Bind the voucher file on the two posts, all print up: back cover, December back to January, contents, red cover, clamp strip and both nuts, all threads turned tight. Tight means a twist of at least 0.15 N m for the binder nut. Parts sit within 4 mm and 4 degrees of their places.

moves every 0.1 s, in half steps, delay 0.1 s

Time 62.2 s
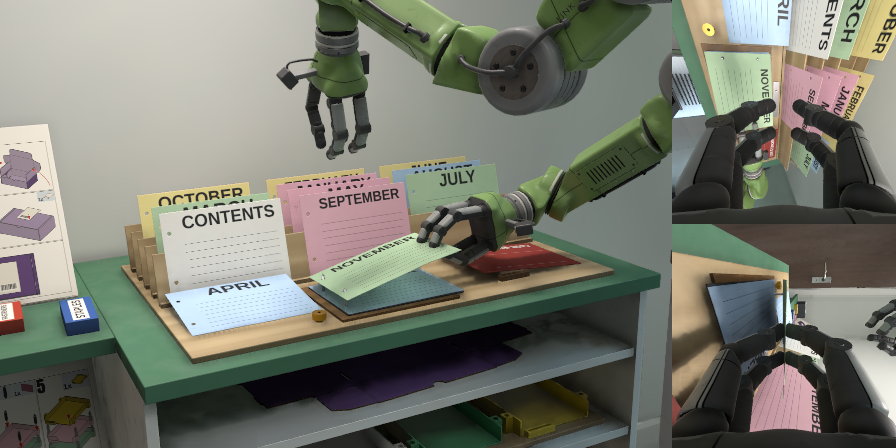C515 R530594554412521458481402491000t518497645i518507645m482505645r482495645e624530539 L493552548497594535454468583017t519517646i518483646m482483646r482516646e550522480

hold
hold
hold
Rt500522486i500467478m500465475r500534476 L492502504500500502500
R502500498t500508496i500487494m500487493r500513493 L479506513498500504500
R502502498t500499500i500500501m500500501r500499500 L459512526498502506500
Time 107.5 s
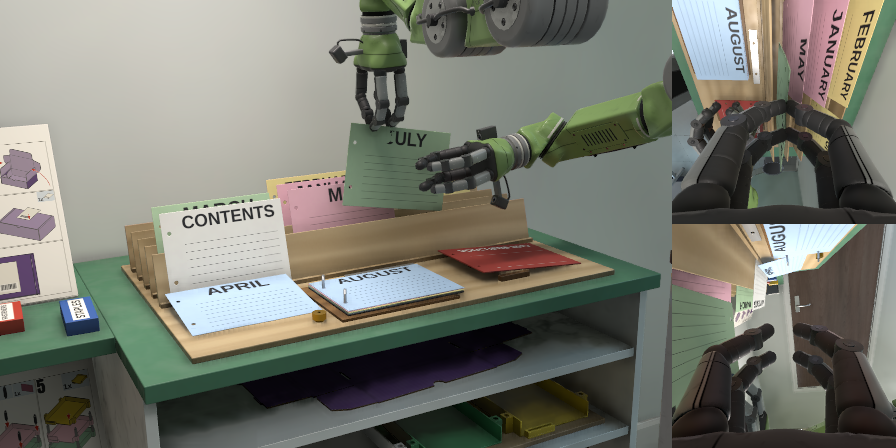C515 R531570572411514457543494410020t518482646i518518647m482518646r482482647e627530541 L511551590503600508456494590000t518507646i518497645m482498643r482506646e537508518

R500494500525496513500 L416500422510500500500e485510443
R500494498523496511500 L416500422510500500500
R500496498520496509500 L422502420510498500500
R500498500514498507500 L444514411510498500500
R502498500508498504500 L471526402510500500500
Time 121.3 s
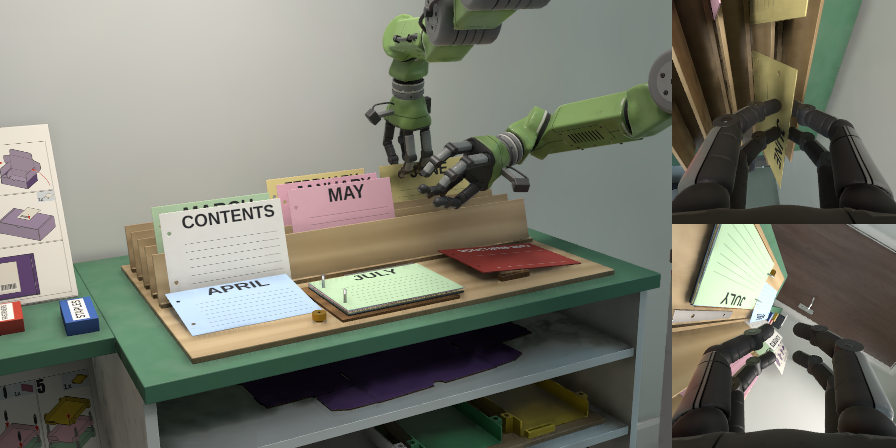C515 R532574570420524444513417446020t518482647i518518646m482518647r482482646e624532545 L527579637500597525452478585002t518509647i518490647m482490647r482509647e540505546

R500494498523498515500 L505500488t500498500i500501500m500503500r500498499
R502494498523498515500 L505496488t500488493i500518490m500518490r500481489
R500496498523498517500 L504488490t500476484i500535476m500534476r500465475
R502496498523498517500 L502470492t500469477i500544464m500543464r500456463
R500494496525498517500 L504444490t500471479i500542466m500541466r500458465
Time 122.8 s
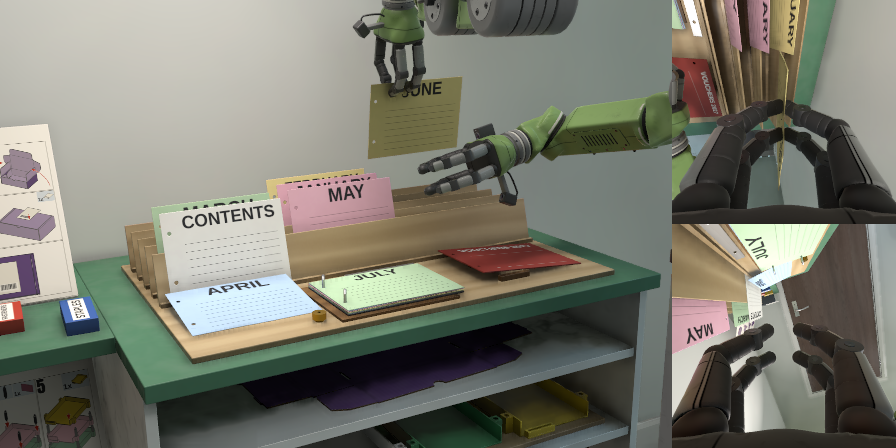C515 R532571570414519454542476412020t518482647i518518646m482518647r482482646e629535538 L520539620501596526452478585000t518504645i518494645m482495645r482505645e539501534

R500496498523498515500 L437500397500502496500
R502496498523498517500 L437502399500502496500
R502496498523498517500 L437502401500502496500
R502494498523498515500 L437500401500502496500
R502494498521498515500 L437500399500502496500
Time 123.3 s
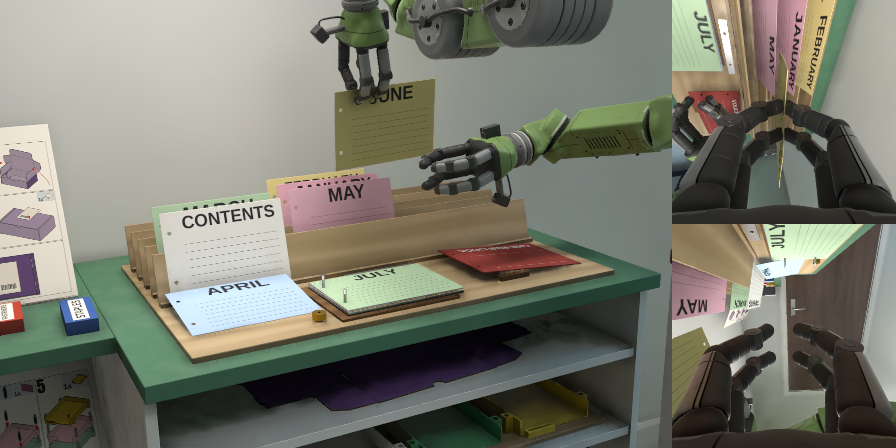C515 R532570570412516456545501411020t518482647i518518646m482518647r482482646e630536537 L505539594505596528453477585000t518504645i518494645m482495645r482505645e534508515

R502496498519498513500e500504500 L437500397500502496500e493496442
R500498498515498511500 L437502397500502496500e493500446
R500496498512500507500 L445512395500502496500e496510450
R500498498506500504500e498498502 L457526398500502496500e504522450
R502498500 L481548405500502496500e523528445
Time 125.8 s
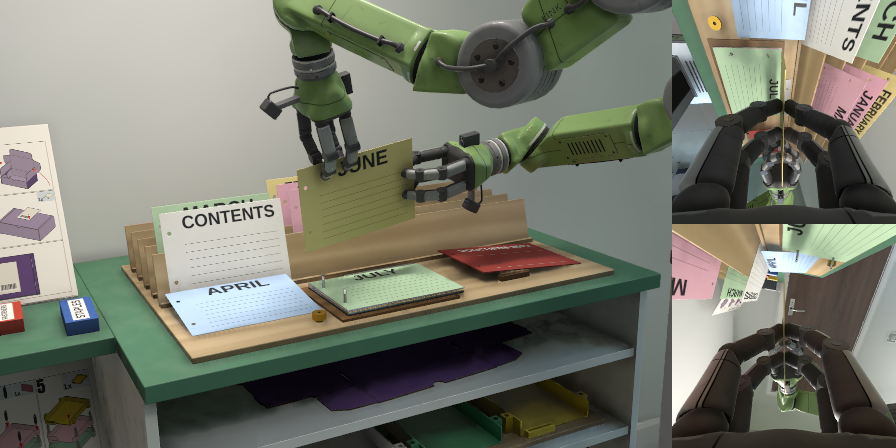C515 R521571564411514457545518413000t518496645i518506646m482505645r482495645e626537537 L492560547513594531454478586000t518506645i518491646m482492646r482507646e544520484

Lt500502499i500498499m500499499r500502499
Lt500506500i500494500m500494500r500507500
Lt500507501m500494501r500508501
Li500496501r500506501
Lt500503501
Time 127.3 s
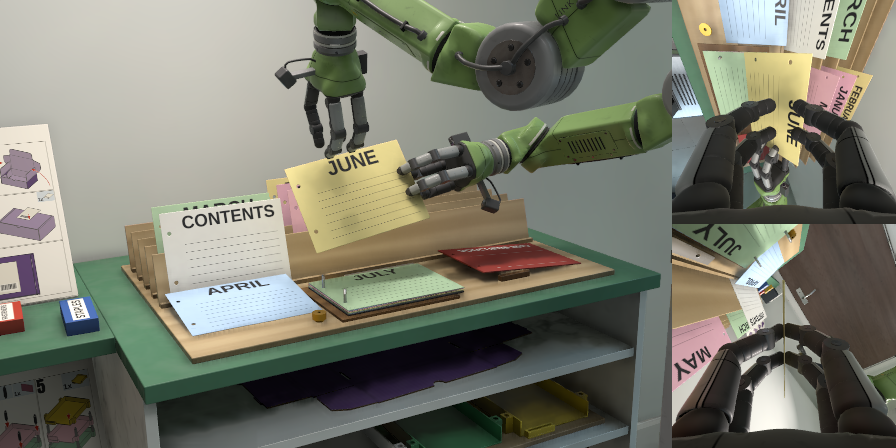C515 R521571564411514457527440425000t518496645i518506646m482505645r482495645e625535538 L493552549498594535455468583018t518517647i518483647m482483646r482517647e549520481

R504504496432512467500
R510510494459506480500e502492500
R520522491475504489500e504496500 Le500500500
R529536485475504489500
R535546482471504487500
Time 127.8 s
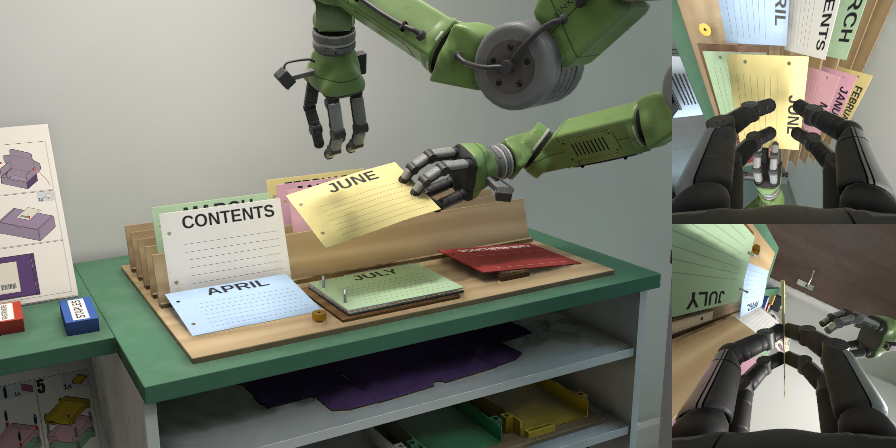C515 R524574563411514457505409460000t518496645i518506646m482505645r482495645e626533538 L493552549498594535454468583018t518517647i518483647m482483646r482517647e549520481

R535548482471504485500
R535546484471504485500
R535548482469504484500
R531540483473504487500
R523530487478504491500
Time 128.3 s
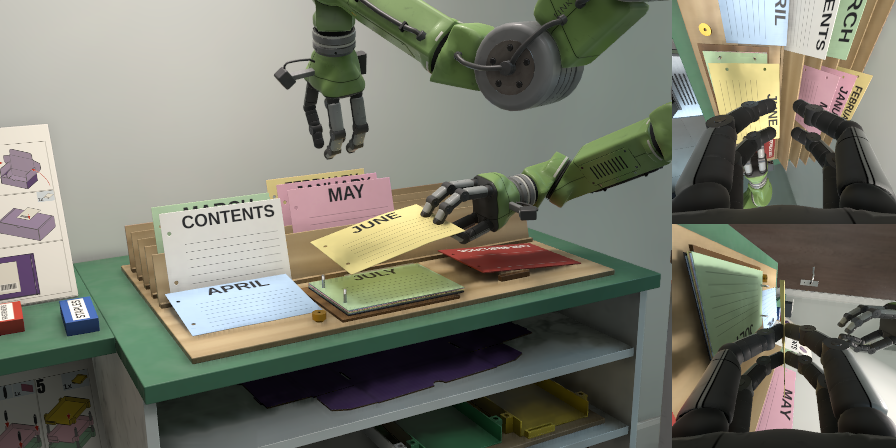C515 R532587559411514456491401486000t518496645i518506646m482505645r482495645e628535536 L493552549498594535454468583018t518517647i518483647m482483646r482517647e549520481

R514518493488502493500
hold
R502500498500500500500
hold
hold
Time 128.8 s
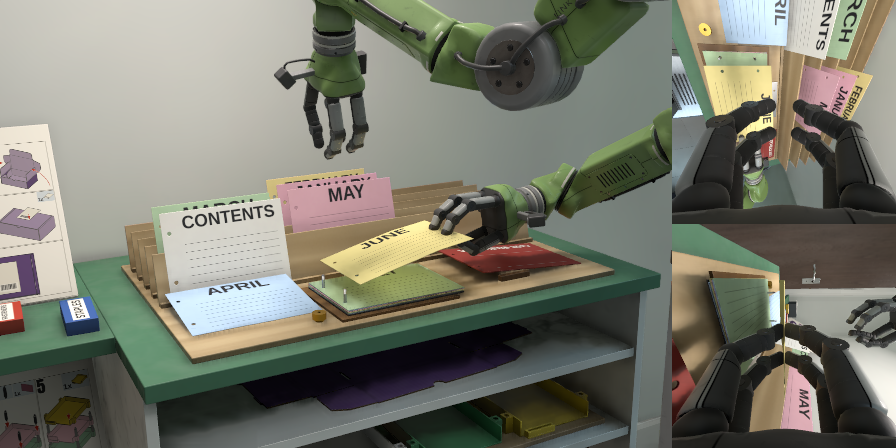C515 R535590558411514457487401494000t518496645i518506646m482505645r482495645e629536536 L493552549498594535454468583018t518517647i518483647m482483646r482517647e549520481

hold
R502498500
L504500500
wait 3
R492500494500500498500 L502498498
R485498485502500494500
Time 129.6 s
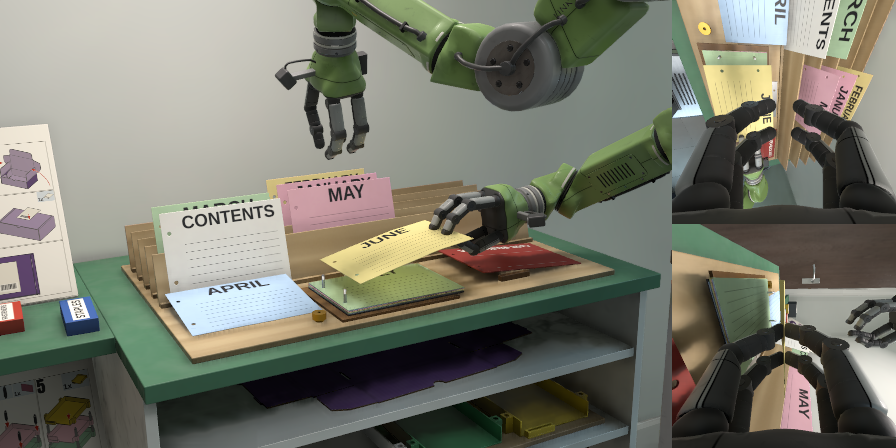C515 R535590558411514457487401494000t518496645i518506646m482505645r482495645e629536536 L493552550498594535454468583018t518517647i518483647m482483646r482517647e549521481

R479498481504500492500
R481500481504500494500
R489508487
R496512496
R500514500
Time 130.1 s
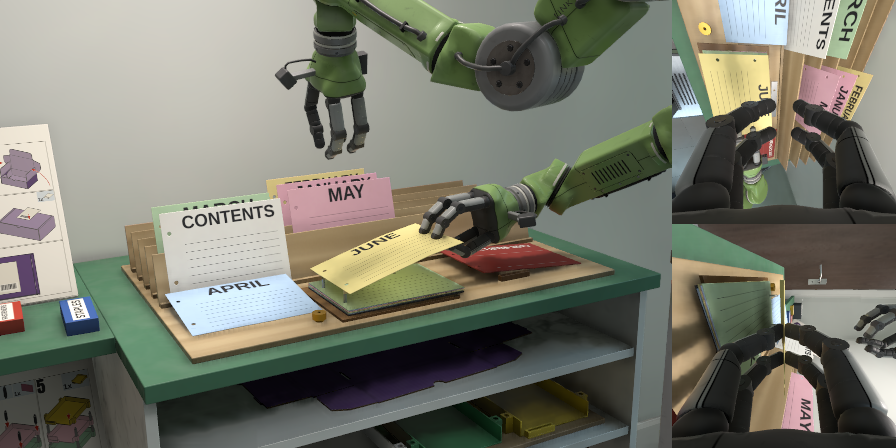C515 R530591554412519457483402491000t518496645i518506646m482505645r482495645e628535534 L493552549498594535454468583018t518517647i518483647m482483646r482517647e549521481

R502512500
R502508500
R502506500
R502506500
R502506500
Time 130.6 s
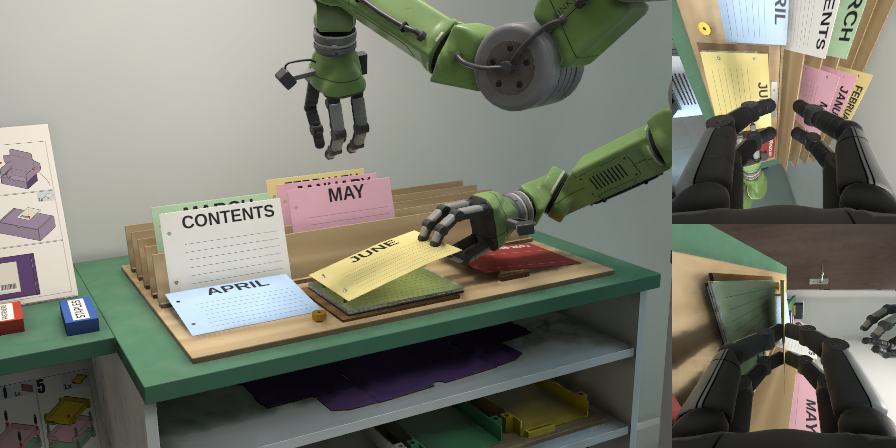C515 R530594555412519457483402491000t518496645i518506646m482505645r482495645e627535536 L493552550498594535455468583018t518517647i518483647m482483646r482517647e549521481

R502504500
hold
hold
hold
Rt500516491i500475485m500476486r500523487 L500502510496500500500
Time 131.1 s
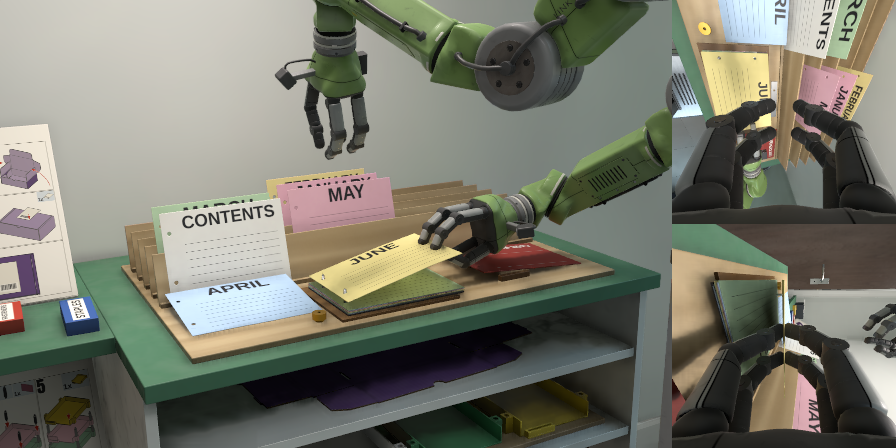C515 R530595555412519457483402491000t518496645i518506646m482505645r482495645e626536537 L493552550498594535454468583018t518517647i518483647m482483646r482517647e549521481

R502500498t500501500i500499500m500499500r500501500 L499508524494500500500
Rt500499500i500501500m500501500r500499500 L496518550488502499500
R502502498t500499500i500501500m500501500r500499500 L493530570482502499500
R502502498500500498500t500499499i500501499m500501499r500499499 L490536590476502499500
R500502500t500498499i500502499m500501499r500498499 L489538600474502497500
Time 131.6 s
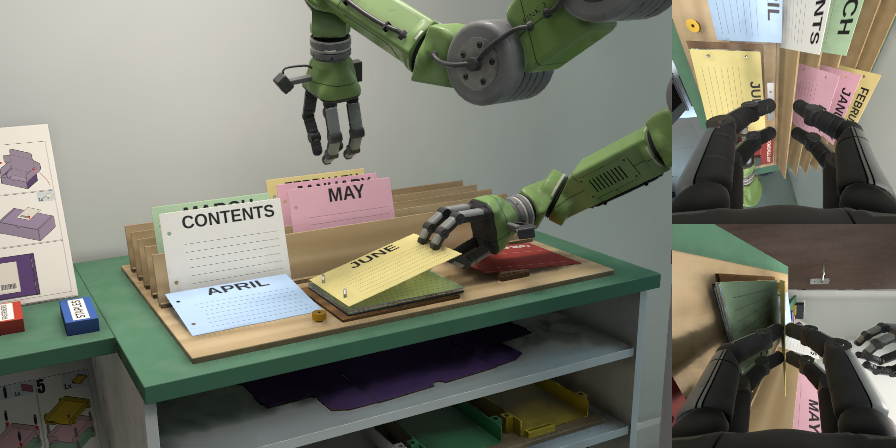C515 R530595555412519457483402491000t518493646i518508647m482508646r482492646e626536537 L491557561499597525455478586018t518517647i518483647m482483646r482517647e542520488

R500500500502500496500t500491500i500509500m500509500r500491500 L491540604472502497500
R502498500504500492500t500491501 L491540602474502499500
R506498498509500484500r500493501 L491536596476500501500
R508496498511500479500 L492530582480500499500
R514496503511500481500 L495520560486500499500
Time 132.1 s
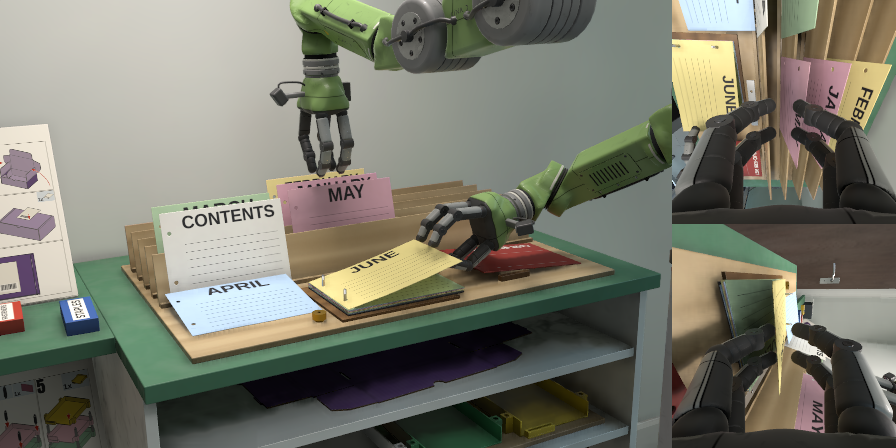C515 R530596555413526458476404488016t518484646i518516646m482516646r482484646e628535535 L488567584502600502456499590018t518517647i518483647m482483646r482517647e528512517

R522494509507500486500 L498512536492502500500
R529490517504500496500 L499506516
R531480524506498504500
R514456533509496516500
R496434540513494527500 L502498496
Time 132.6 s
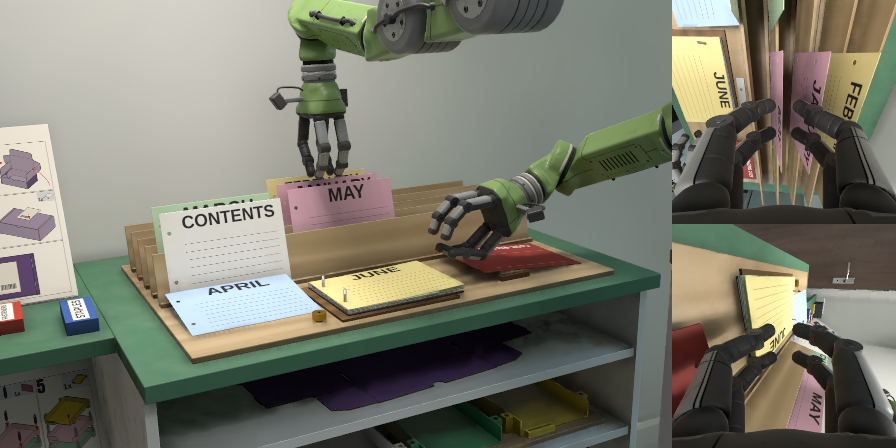C515 R536594559416537460468407482018t518483646i518517646m482517646r482483646e632533532 L487570593503600494457506590018t518517647i518483647m482483646r482517647e524507529

R484424545514492533500
R484430541515492531500
R488446531511494523500
R493466520507496514500
R498482508
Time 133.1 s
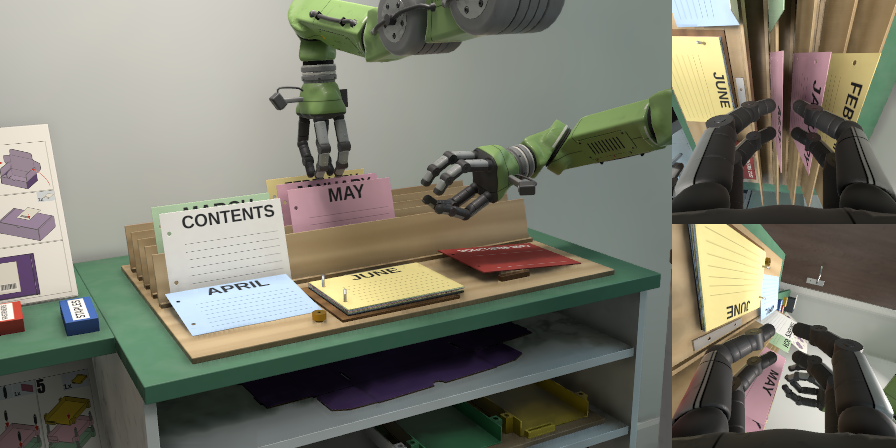C515 R533577569412520458493405469018t518483646i518517646m482517646r482483646e629532537 L487570593503600495457506590018t518517647i518483647m482483646r482517647e524507528

hold
hold
hold
R502500498504500502500t500499500i500501500m500501500r500499500 L502506498
R502498500510498506500 L502516496
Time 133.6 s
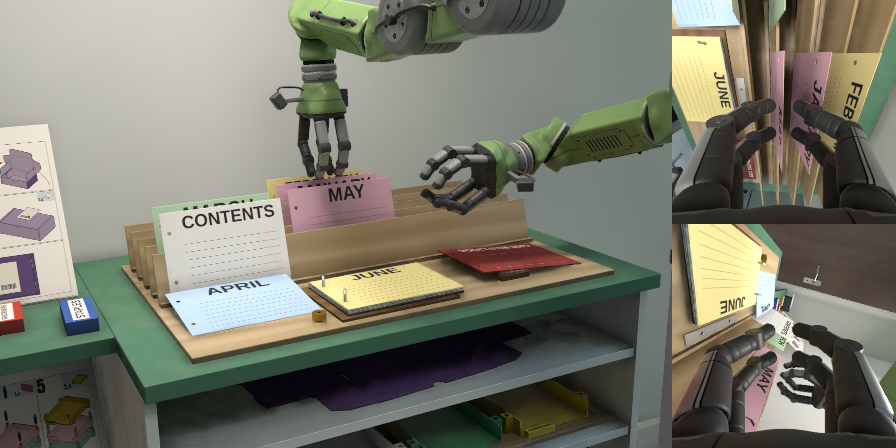C515 R532575570411519458495405468018t518483647i518517646m482517646r482483646e629532538 L488570593503600495457506590018t518517647i518483647m482483646r482517647e524507528

R500496500519496511500 L504528494
R500494500527496513500 L504532492t500497500i500503500m500502500r500497500
R500494500531494516500 L504530492t500495500i500505500m500504500r500494500
R500494500535494518500 L504522492t500495500i500506500m500504500
R500492500535492518500 Lt500495500i500506500m500505500r500494500
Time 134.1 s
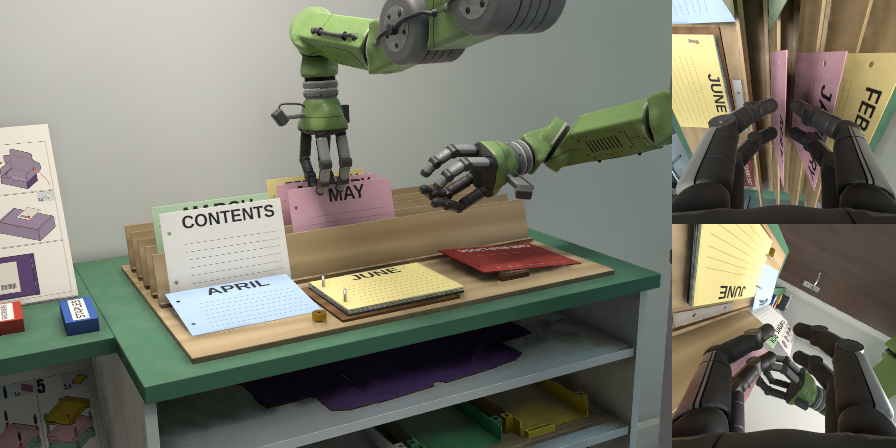C515 R532575570411518458505412452020t518482647i518518647m482518646r482482646e629533538 L488577592503600495457506590013t518514647i518485647m482485646r482515647e524510527

R502494500535492518500 L502504496t500495500i500506500m500505500r500494500
R500492502537494520500 Lt500495500i500506500m500505500r500494500
R500494500537494520500 L502500494t500495500i500506500m500505500r500495500
R500492500535494518500 L504498494t500498500i500501500m500505500
R500492500535492518500 L504496494t500494497i500510496m500508497r500491496
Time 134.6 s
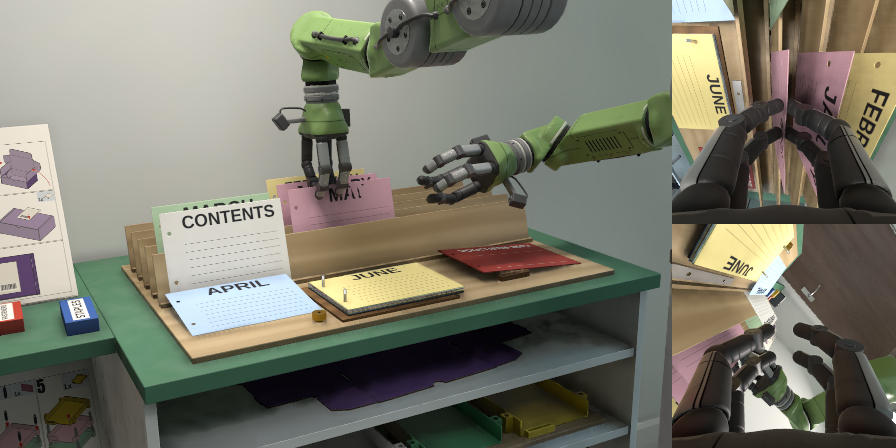C515 R532573571411516458523437426020t518482647i518518647m482518646r482482646e629534538 L488578591503600495457506590000t518507647i518493648m482491647r482507647e525511527

R500494500535492518500 L504486496t500481489i500528483m500525485r500472483
R500494502535494518500 L502472498t500470480i500542467m500539470r500459467
R500492502535494518500 L502448498t500468477i500545462m500542465r500456462
R502492500537494520500 L502430498i500544463r500457463
R502494500537492520500 L502412498r500457464
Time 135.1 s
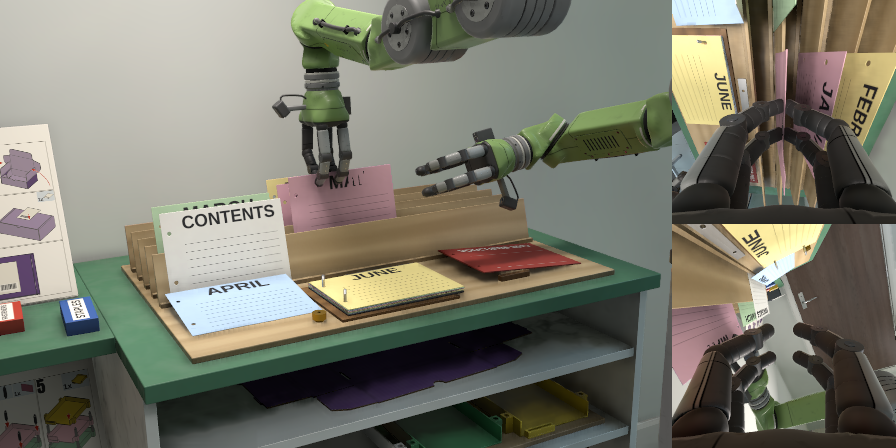C515 R531571572411515458536467412020t518482647i518518647m482518646r482482646e629535538 L489571591503600495457505590000t518505646i518495646m482494645r482504646e525510526

R500494500535494518500 L502406494
R500492502535494518500 L505416472504498500500
R500492500535494518500 L507436444510498500500
R500492500533494518500 L510464412516498499500
R500494498529494515500 L513490393520498499500
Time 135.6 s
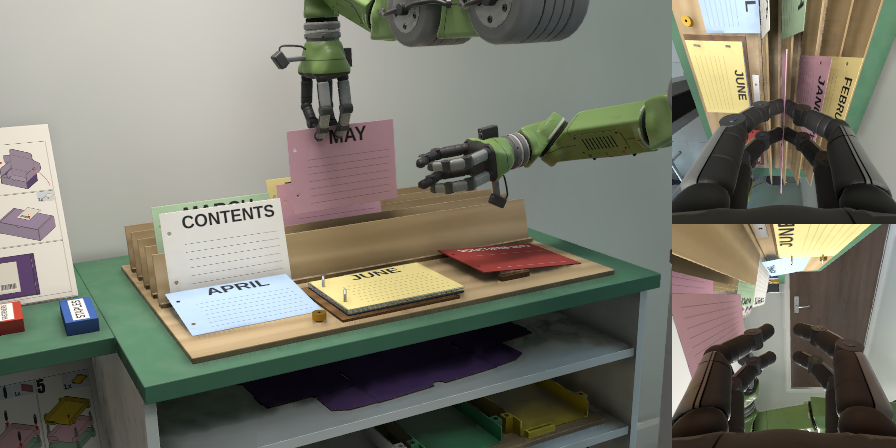C515 R531570573411514457543503410020t518482647i518518647m482518646r482482646e629536539 L489552584502600501456500590000t518505646i518495646m482494645r482504646e527504520

R502494498523496511500 L516514385522500499500
R502496500516498507500 L513526389522500499500
L513534401522498499500
R498500500 L512534416518498499500
R490502496 L509528438512500499500
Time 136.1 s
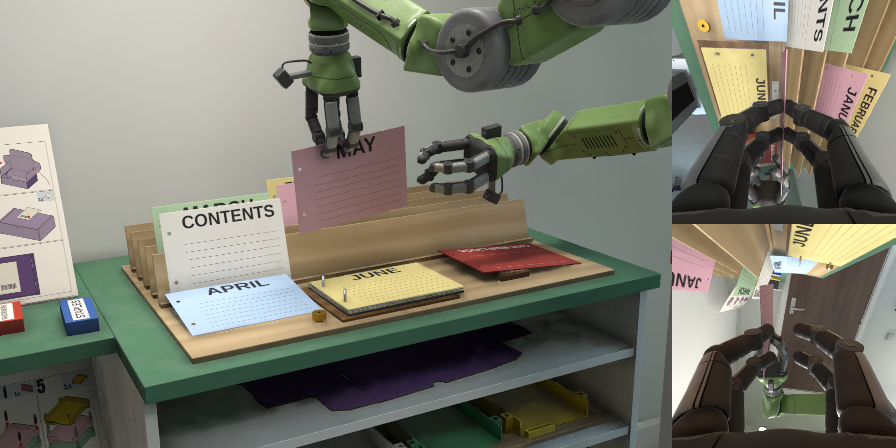C515 R531569572411514457545519413020t518482647i518518647m482518646r482482646e628536539 L492555560502598520455483588000t518505646i518495646m482494645r482504646e540516492

R479502489t500503500i500497500m500498500r500502500 L506518460508500500500
R465504480t500505500i500495500m500496500r500504500
R453506476m500496500r500504500 L502502494
R457506478t500505500i500495500m500496500r500504500
R471504485t500505500i500495500m500496500r500504500
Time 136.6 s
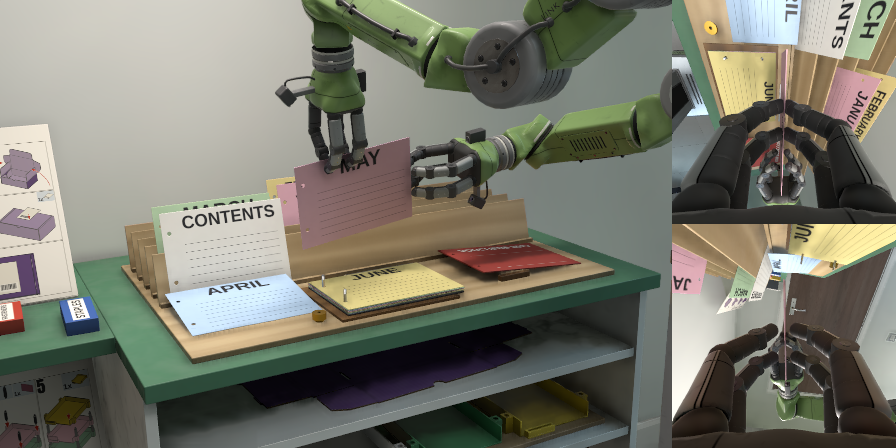C515 R523570569411514457545519413011t518487647i518514647m482514646r482486646e626536540 L494559551502596526455477586000t518505646i518495646m482494645r482504646e546520483

R486502489t500505500i500495500m500496500r500504500
Rt500505500i500495500m500496500r500504500
Rt500505500i500495500m500495500r500505500
Ri500495500m500495500r500505500
Rt500499500i500500499m500495500r500505500 Lt500476485i500536474m500533477r500465475
